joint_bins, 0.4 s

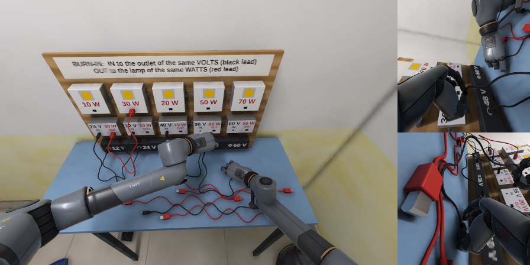R joints 7 29 -37 72 -56 6 35, 590 -146 7, 70 -10 -71, 34 92 20, 12, tips 17 27 108, 26 66 109, 6 43 75, -13 40 66. L joints 31 38 -60 104 5 -32 0, 597 -9 178, 69 1 -73, -22 96 -19, 2, tips 17 -32 108, 25 -57 109, 6 -45 66, -13 -42 59. Torso joints 820. Base. Camera 131 3 726, 70 2 -72, 3 -100 0

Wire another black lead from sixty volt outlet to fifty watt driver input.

128 124 131 124 128 130 124 32 129 129 128 128 127 128 128 128 128 128 128 128 128 128 128 127 129 128 128 0 128 128 128 128 128 128 128 128 128 128 128 128 128 128 128 128
